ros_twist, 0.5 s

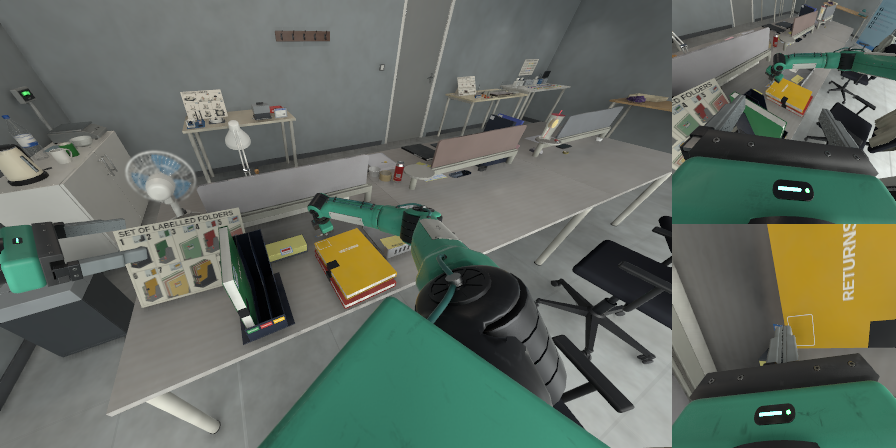R 661 -580 116, 18 -28 -94, -91 32 -27, 0. L 576 -22 520, 4 -93 -36, -100 -5 2, 110. Base. Camera 114 -64 791, 52 -56 -64, -73 -68 0

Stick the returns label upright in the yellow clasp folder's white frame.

right_twist: {linear: {x: -0.011, y: 0.003, z: -0.044}, angular: {x: 0.06, y: 0.12, z: 0.00}}
right_gripper: {position: 0.000}
left_twist: {linear: {x: 0.000, y: 0.000, z: 0.000}, angular: {x: 0.00, y: 0.00, z: 0.00}}
left_gripper: {position: 0.110}
cmd_vel: {linear: {x: 0.000, y: 0.000}, angular: {z: 0.000}}
